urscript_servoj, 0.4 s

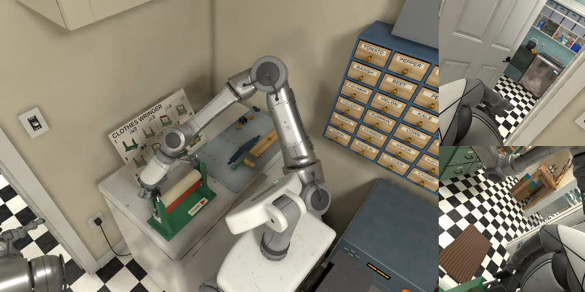R joints 136 46 -130 115 -3 15 101, 500 61 254, 23 1 -97, -7 100 -1, 23, tips 16 32 134, 26 71 135, 7 71 135, -11 46 60. L joints 31 52 22 129 51 -94 98, 606 421 376, 62 -65 -44, -69 -72 7, 104, tips 9 10 133, 25 -112 135, 6 -113 135, -11 -113 131. Torso joints 679. Base. Camera -74 335 1124, 47 -49 -73, -71 -70 1
servoj([2.3731, 0.7993, -2.2699, 2.0145, -0.0596, 0.2703, 1.7709]) # right
rq_move(199) # right
set_thumb([0.016, 0.032, 0.134]) # right
set_index([0.026, 0.071, 0.135]) # right
set_middle([0.007, 0.071, 0.135]) # right
set_ring([-0.011, 0.046, 0.060]) # right
servoj([0.5371, 0.9010, 0.3817, 2.2510, 0.8971, -1.6322, 1.7179]) # left
rq_move(0) # left
set_thumb([0.009, 0.010, 0.133]) # left
set_index([0.025, -0.112, 0.135]) # left
set_middle([0.006, -0.113, 0.135]) # left
set_ring([-0.011, -0.113, 0.131]) # left
set_torso([0.679])
set_base([0.000, 0.000, 0.0000])

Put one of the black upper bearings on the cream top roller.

servoj([2.3533, 0.7966, -2.2662, 2.0203, -0.0646, 0.2554, 1.7616]) # right
rq_move(235) # right
set_thumb([0.018, 0.068, 0.118]) # right
set_index([0.023, 0.052, 0.128]) # right
set_middle([0.006, 0.052, 0.127]) # right
servoj([0.5366, 0.9011, 0.3826, 2.2515, 0.8976, -1.6323, 1.7179]) # left
set_base([0.000, 0.000, -0.0002])
